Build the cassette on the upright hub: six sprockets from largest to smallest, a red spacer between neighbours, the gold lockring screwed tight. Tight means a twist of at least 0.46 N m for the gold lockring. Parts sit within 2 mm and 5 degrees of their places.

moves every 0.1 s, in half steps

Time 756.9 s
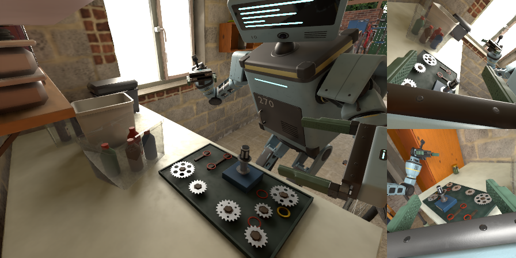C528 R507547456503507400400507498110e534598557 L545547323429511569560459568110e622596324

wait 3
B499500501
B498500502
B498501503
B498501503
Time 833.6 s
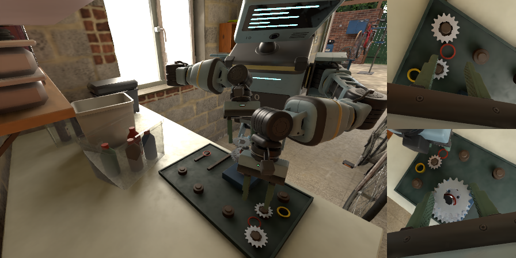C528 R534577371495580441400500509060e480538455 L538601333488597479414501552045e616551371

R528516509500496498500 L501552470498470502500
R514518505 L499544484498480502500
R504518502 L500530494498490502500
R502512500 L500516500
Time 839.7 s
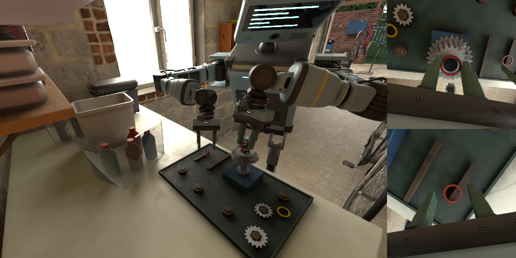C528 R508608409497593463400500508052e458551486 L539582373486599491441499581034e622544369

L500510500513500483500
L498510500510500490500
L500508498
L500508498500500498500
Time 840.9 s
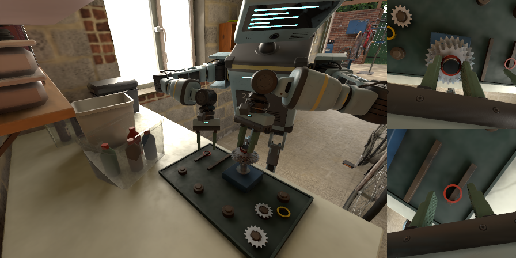C528 R508608409497593463400500508052e458551486 L539585374480597485441500581034e624547368

L500508500496500504500
L500510500
L498510500
L500508500
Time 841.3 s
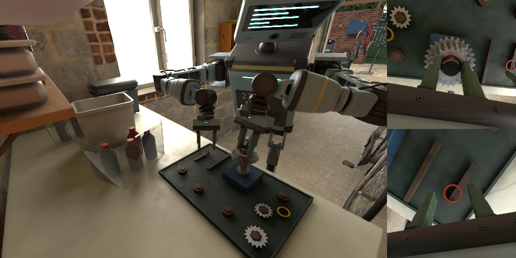C528 R508608409497593463400500508052e458551486 L539587374479596484441500581034e625548368

L500504500
hold
hold
L500500500
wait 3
L500500500500500500511
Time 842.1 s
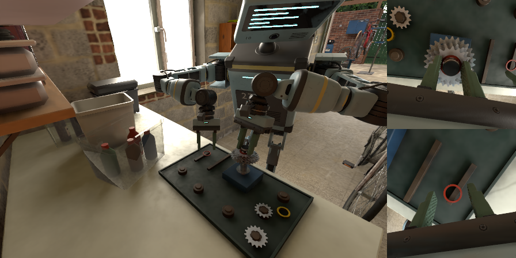C528 R508608409497593463400500508052e458551486 L539587374479596484441500581034e625548368

hold
hold
hold
hold
L500490500
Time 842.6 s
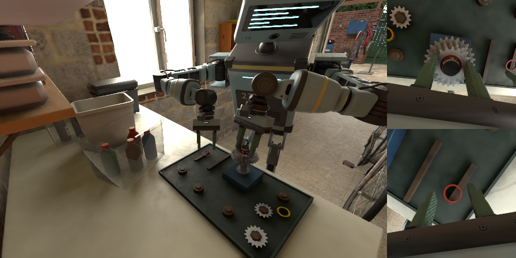C528 R508608409497593463400500508052e458551486 L539587374479596484441500581045e625548368

L500478498500500500529
L497462484498500504500
L496452466494500508500
L495464436492500510500
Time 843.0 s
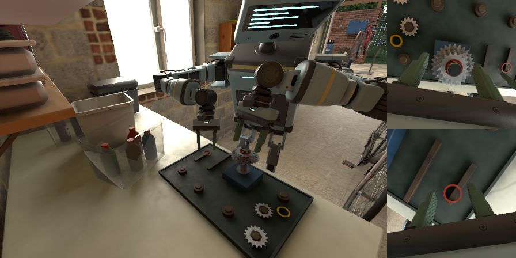C528 R508608410497593463400500508052e458551486 L539578368475595482441500581074e626544368

L492486412491500512500
L490506402489500515500
L492520402489500515500
L492536410491500514500
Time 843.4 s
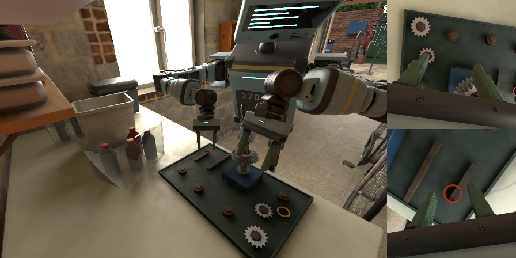C528 R508608409497593463400500508052e458551486 L537581347466590475441500581074e630547367

L492548414491500514500
L492556418489500513500
L492558420489500513500
L493558424491500514500
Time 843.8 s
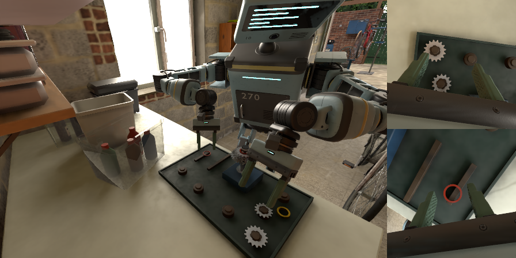C528 R508608409497593463400500508052e458551486 L535593329457585468441500581074e632554367

L493558428491500514500
L495554444491500512500
L496548466492500508500
L497538486
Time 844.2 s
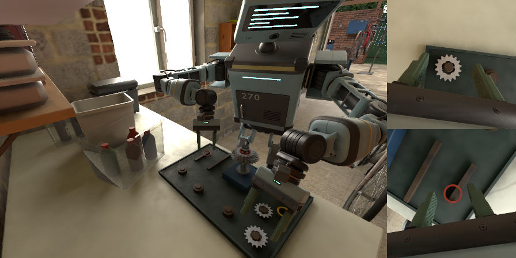C528 R508608409497593463400500508052e458551486 L535603318451579464441501581074e632562368

L496526498498500504500
L498514500
L500506500
hold
hold
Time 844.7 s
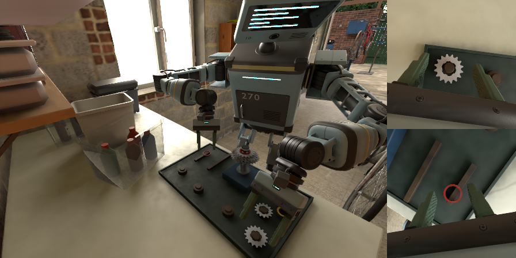C528 R508608409497593463400500508052e458551486 L534607318450578463441500581074e632564369

L500512500
L498524498
L498526498
L500522500
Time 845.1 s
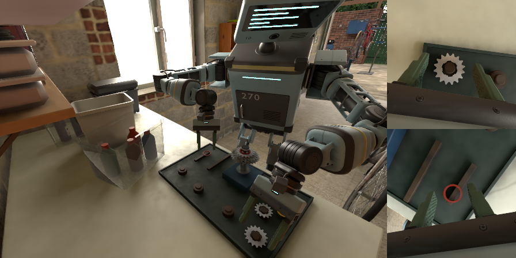C528 R508608409497593463400500508052e458551486 L534610318450578463441500581074e632566369

L502518500e498500500
L500514500500498500500
hold
hold
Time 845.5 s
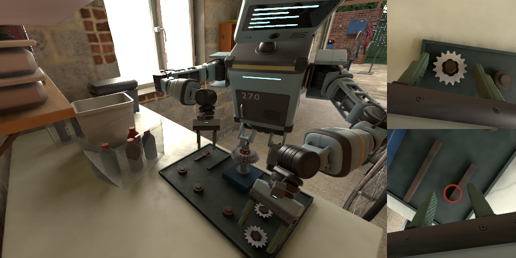C528 R508608409497593463400500508052e458551486 L534613318450578463440500580074e631566369

hold
L502500500500500500473
hold
hold
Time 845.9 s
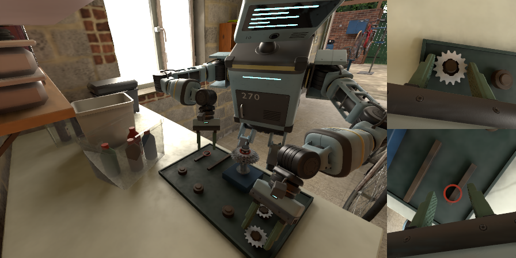C528 R508608409497593463400500508052e458551486 L534613318450578463440500580054e632566369

hold
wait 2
L500492500
L500480500
L500462508500502500500
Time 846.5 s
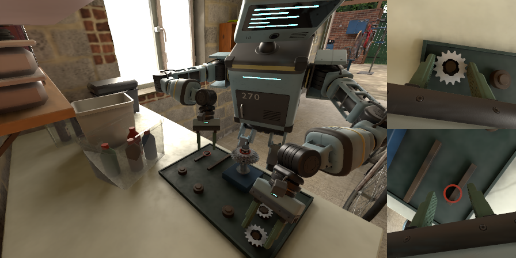C528 R508608409497593463400500508052e458551486 L534611318450578463440500580054e632565369

L501448524500504500500
L502440542500506500500
L505434560500508500500
L505432572500508500500
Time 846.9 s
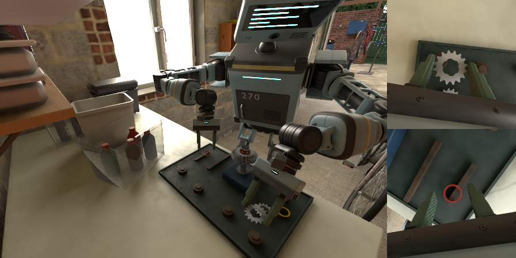C528 R508608409497593463400500508052e458551486 L535601324449578464443500582054e637560367

L507432574502508500500
L507434576502508498500
L505434576500508498500
L506442582500508500500e510466496
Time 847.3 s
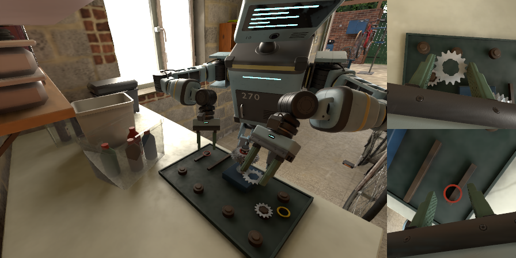C528 R508608409497593463400500508052e458551486 L536584343447578468449501586054e641554366

L508454588502508500500e508472498
L508470594502508500500
L506484596500508500500
L506502584500506500500
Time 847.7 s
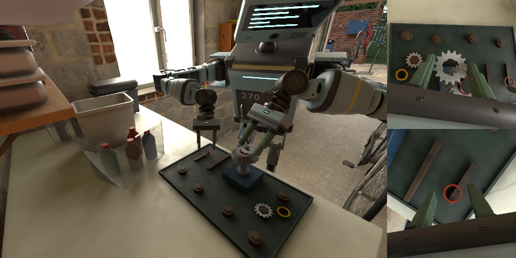C528 R508608409497593463400500508052e458551486 L538577361445578470453500588054e642551366

L505510564502504500500
L504518540502504500500
L501522518
L500518506
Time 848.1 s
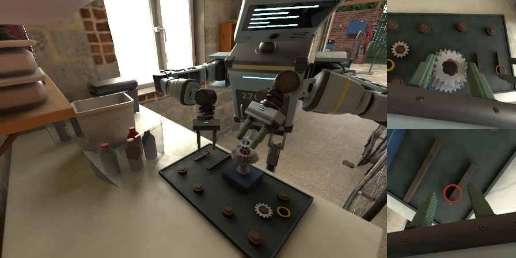C528 R508608409497593463400500508052e458551486 L539580373444578473456500590054e641553366

hold
hold
hold
R500502500 L500500498
R500508500 L500502498
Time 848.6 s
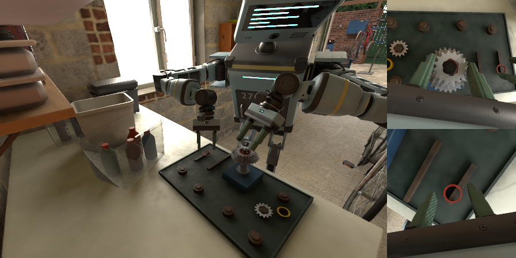C528 R508608409497593463400500508052e458551486 L539581373444578473456500590054e641553366

R500512498 L500504498
R500512498 L500504498
R500510500 L500504498500498500500
R502510500 L500506500
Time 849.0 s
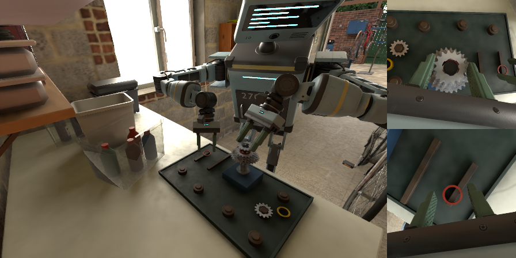C528 R508611409497593463400500508052e458552486 L539582373445578472455500589054e641554366

R500512500 L500506502
R500512500 L500506502
R500510500 L500508500
R500510500 L500510500
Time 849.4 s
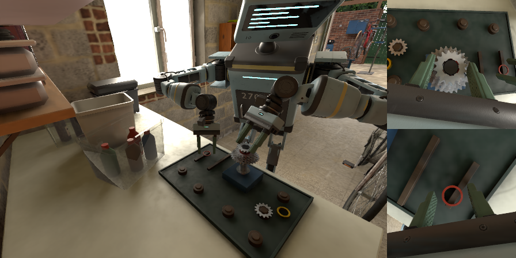C528 R508613409497593463400500508052e458554486 L539584373445579472455500589054e641555366

R500510500 L500510500
L500508500
L500508500
R500500500 L500508500
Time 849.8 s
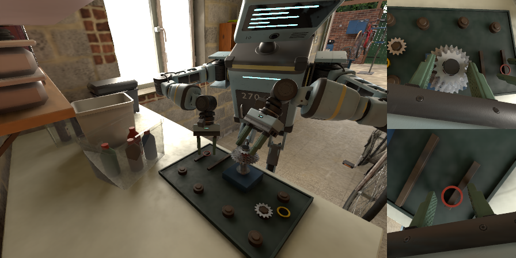C528 R508614409497593463400500508052e458555486 L539585373445578472455500589054e641556367

L500510500
L500508500
hold
hold
L500500500500500500500
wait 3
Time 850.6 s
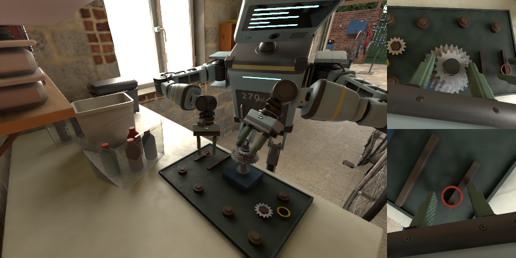C528 R508614409497593463400500508052e459555486 L539586373444578472455500589054e642556367

R500500500500500500474 L500500500500500500511
hold
hold
hold
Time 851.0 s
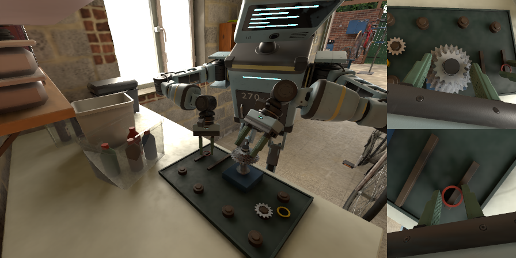C528 R508614409497593463400500508034e458555486 L539586373444578472455500589065e642556367

R502500500
R502488498 L500490498
R502470496 L500478498500500498500
R509452488 L502462492500502498503
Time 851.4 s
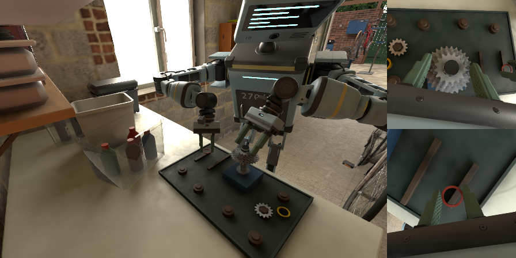C528 R509610409497593463400500508034e458553486 L539583373445579472455500590065e641555367

R519440475 L505454478500504498500
R530430461 L510468448500504498500
R542424448e529456441 L512494421502504500500
R545420442e537452434 L516524413502506500500
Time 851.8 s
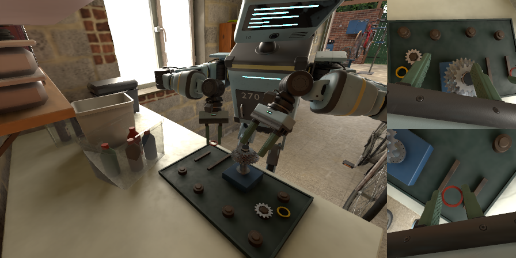C528 R516594399497593463400500508034e463546476 L541578360444579475459500591068e645552366

R547422442e543452436 L514546419500506498500
R549428440e549460436 L513562429500504498500
R551434436 L511566435500504498500
R557458431 L511574439500504498500
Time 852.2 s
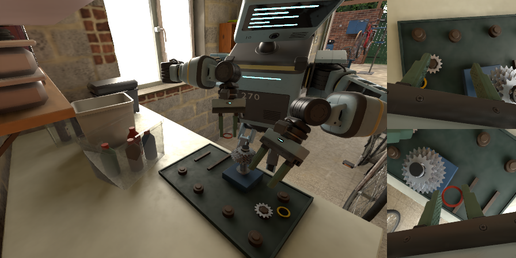C528 R528578386497593464400500508034e474537461 L544592344445580477462500593068e649558367

R559476425 L510564446500504500500
R551494436 L508558462500504500500
R538506452 L505546478500504500500
R521516473 L500534490
